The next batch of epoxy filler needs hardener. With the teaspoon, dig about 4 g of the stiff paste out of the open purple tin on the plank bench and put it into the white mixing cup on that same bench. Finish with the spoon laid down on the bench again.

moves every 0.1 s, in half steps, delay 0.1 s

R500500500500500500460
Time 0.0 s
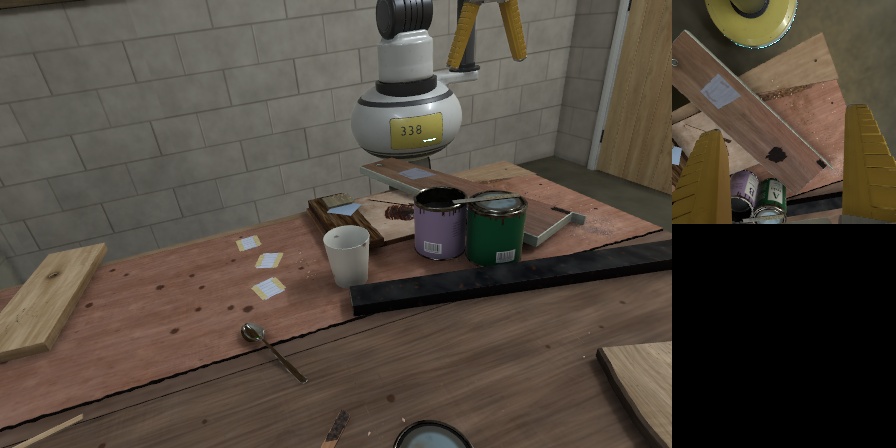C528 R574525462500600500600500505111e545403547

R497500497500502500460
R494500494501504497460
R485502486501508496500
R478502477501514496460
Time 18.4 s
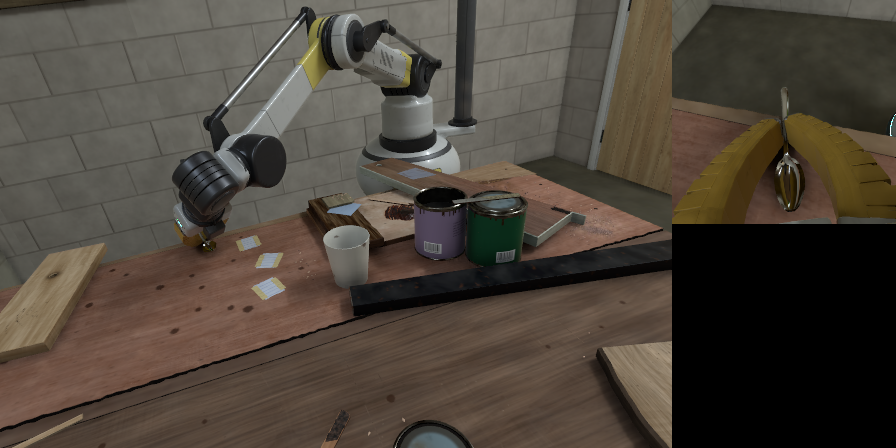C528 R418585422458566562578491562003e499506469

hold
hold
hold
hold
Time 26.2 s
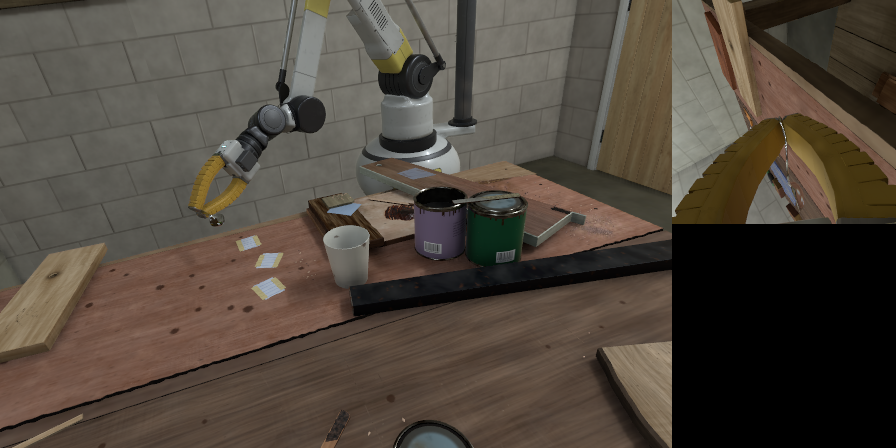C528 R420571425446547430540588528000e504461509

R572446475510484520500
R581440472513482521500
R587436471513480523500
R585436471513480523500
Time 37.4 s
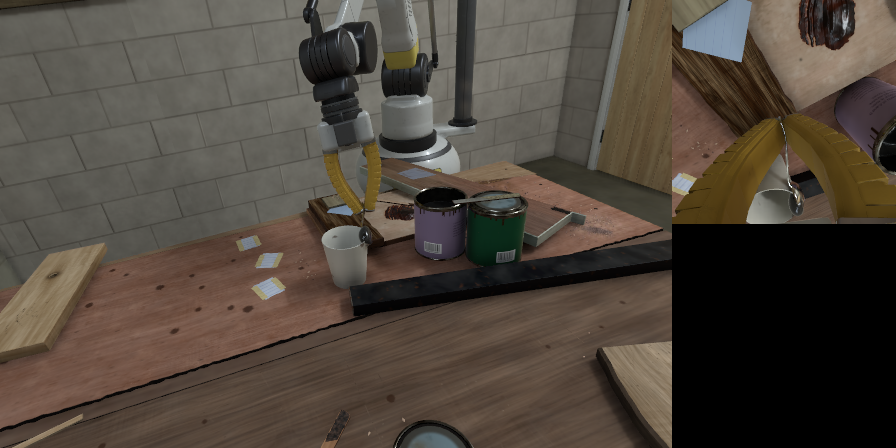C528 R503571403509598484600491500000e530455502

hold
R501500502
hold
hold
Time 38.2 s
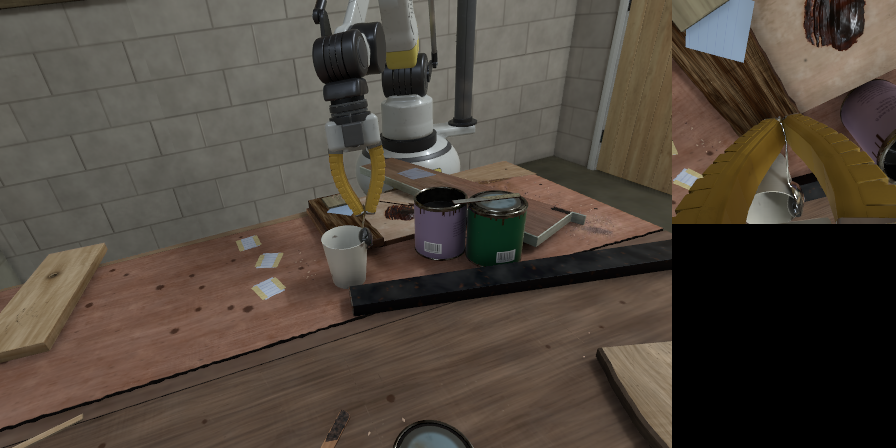C528 R503572403505599484600495500000e531455502

R500504500499500511500
R500508500500500519500
R500510500500500525500
R500514500499500532500
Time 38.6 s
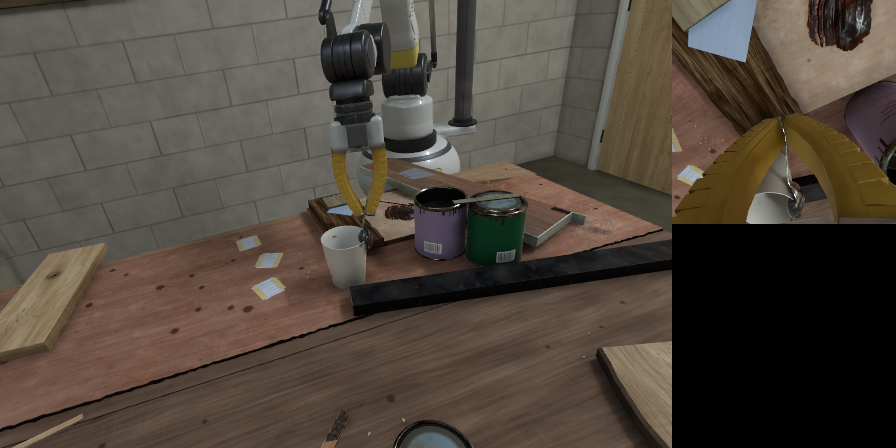C528 R503573403496599484600504500000e533455502

R500514500498500534500
R503514501498500534500
R503510501498500534500
R504508499500500534500
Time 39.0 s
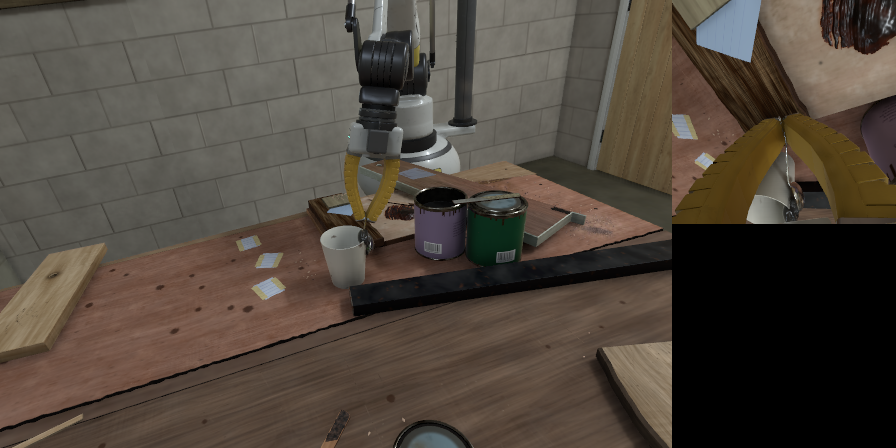C528 R503576403473595482596527500000e538455500

R504506499499500530500
R502506499499500523500
R501502502498500515500
R500502500500500508500
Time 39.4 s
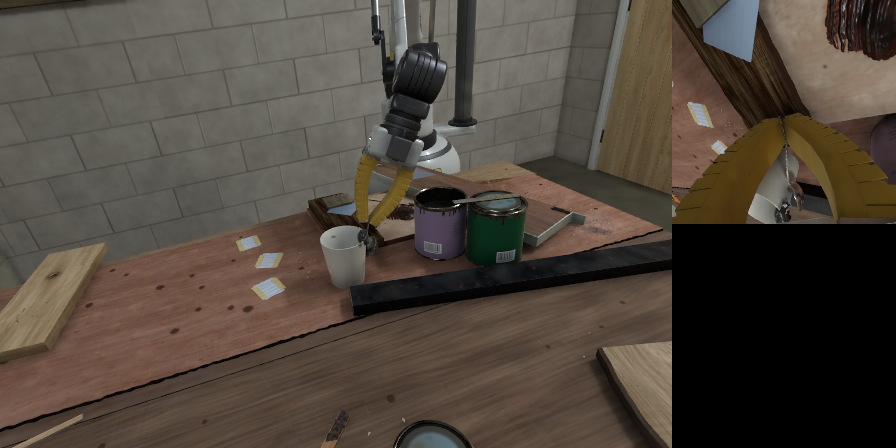C528 R503577403456588481589545499000e541456498

R500500500
hold
hold
hold
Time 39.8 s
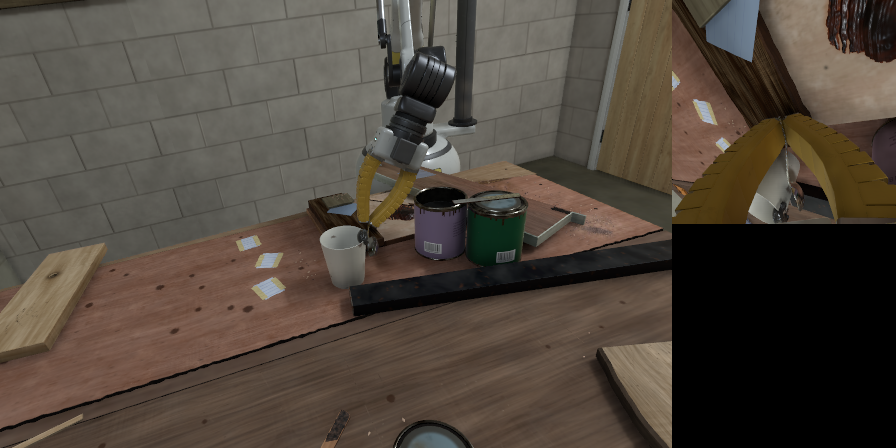C528 R503577403454587481588547499000e541456497

hold
hold
hold
hold
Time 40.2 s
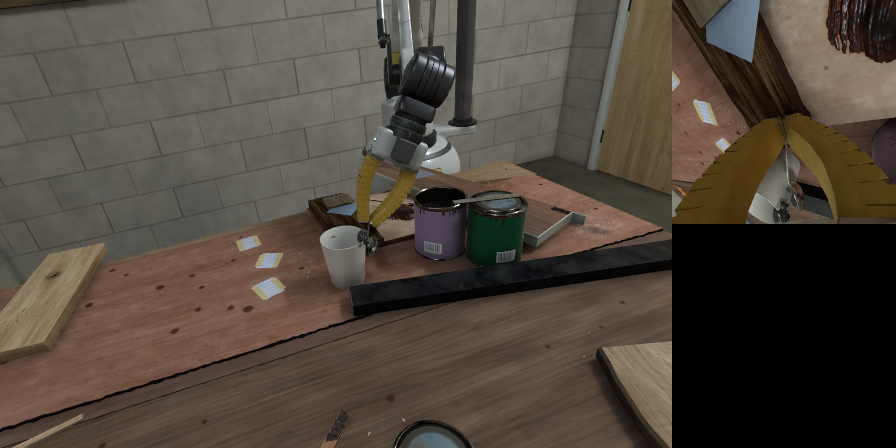C528 R503577403454587481588547499000e541456497

hold
hold
hold
hold
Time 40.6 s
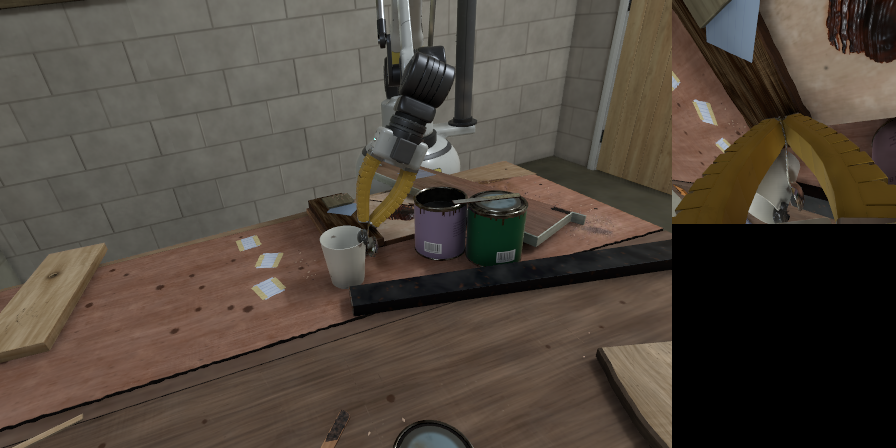C528 R503577403454587481588547499000e541456497

hold
hold
hold
R500498500499502498500
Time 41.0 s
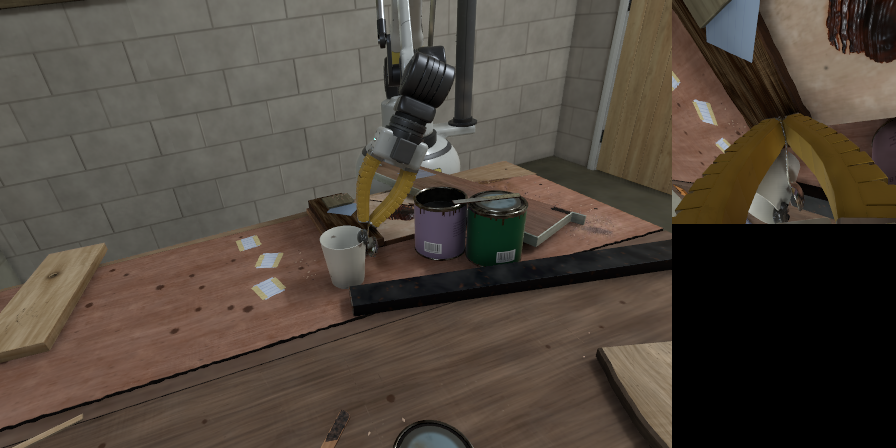C528 R503577403454587481588547499000e541456497

R501494497
R501490496501504497500
R503486495501504497500
R503484495500506494500
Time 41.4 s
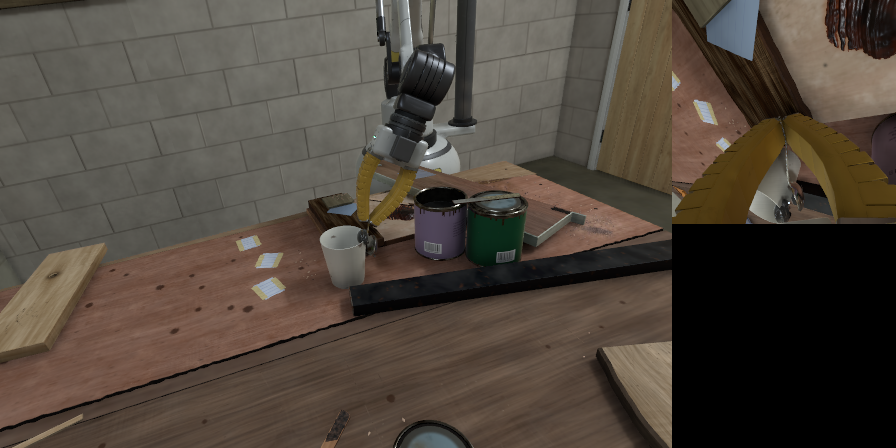C528 R504576403455587483589546498000e541456498

R503484495500506492500
R503486497499506490500
R503488497498504488500
R502488499498502486500
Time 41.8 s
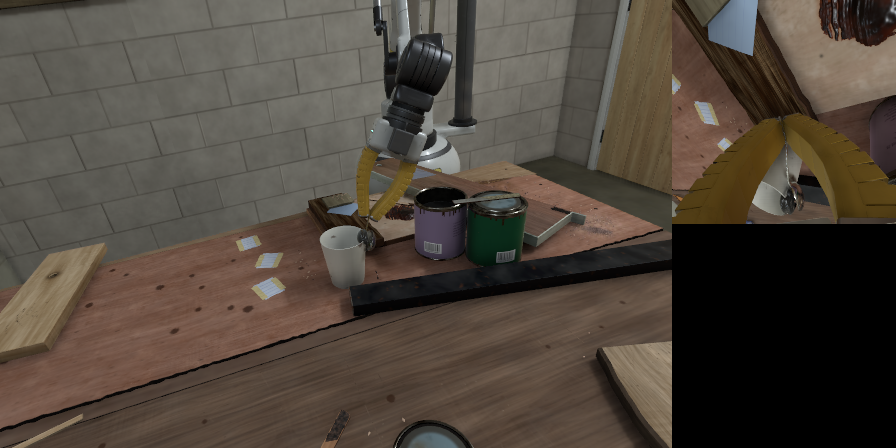C528 R504573402459590485591540494000e540455500

R500490500499502484500
R500490500499500484500
R500490500499500484500
R500490500498500482500
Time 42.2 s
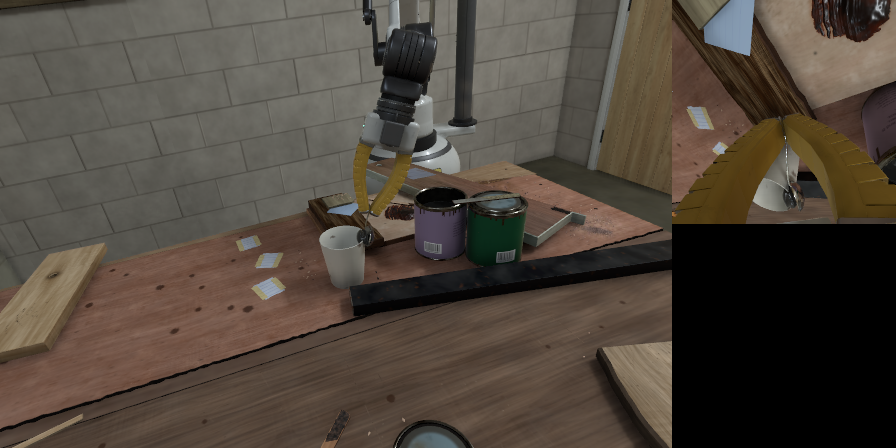C528 R504571402470594484595530493000e539454502

R500492500500502481500
R502490499500502479500
R502490499498502482500
R502492499498502486500
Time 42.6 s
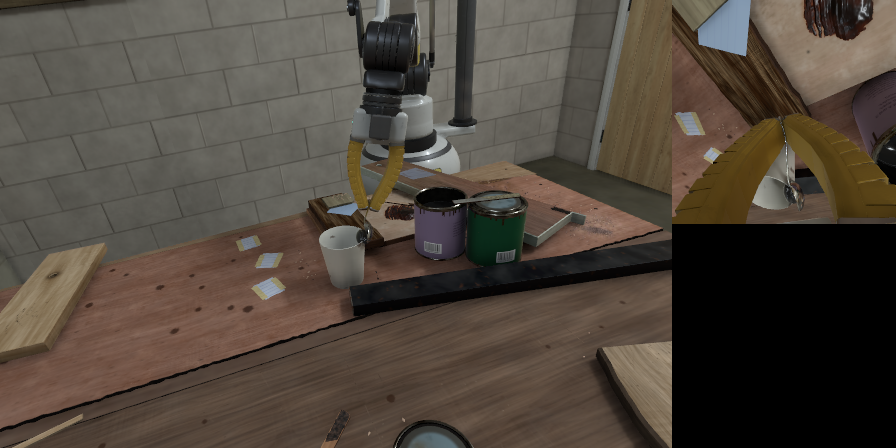C528 R505569402483597484598516492000e536453504

R500496500499500490500
R500498500500500494500
hold
hold
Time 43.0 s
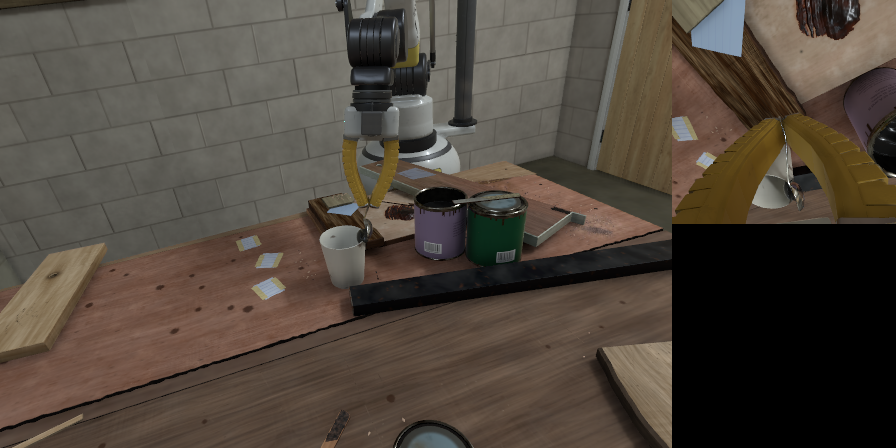C528 R505568402489598484599510491000e536453504

hold
hold
hold
hold
